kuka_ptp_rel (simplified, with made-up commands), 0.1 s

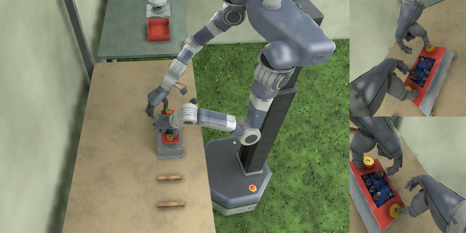R joints 22 40 -75 97 16 -76 40, 481 12 105, 0 0 -100, 94 35 0, 52, tips 14 14 124, 24 81 125, 6 81 125, -10 40 66, -22 39 59. L joints 24 14 -25 104 29 -87 -33, 464 134 106, 0 0 -100, -75 66 0, 56, tips 17 -9 125, 24 -81 125, 6 -81 125, -10 -40 66, -21 -39 60. Torso joints 684. Base. Camera 572 899 1154, -12 -62 -77, -98 20 -1

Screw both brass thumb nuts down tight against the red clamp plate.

R: PTP_REL {A1 0.39, A2 0.59, A3 0.47, A4 0.53, A5 1.30, A6 -0.35, A7 -1.24}
R: GRIP(43.0)
L: PTP_REL {A1 -0.11, A2 -0.53, A3 0.06, A4 1.67, A5 -1.06, A6 -0.63, A7 1.80}
L: GRIP(39.9)
L: SET_thumb({thumb_x 0.2, thumb_y -1.6, thumb_z 0.0})
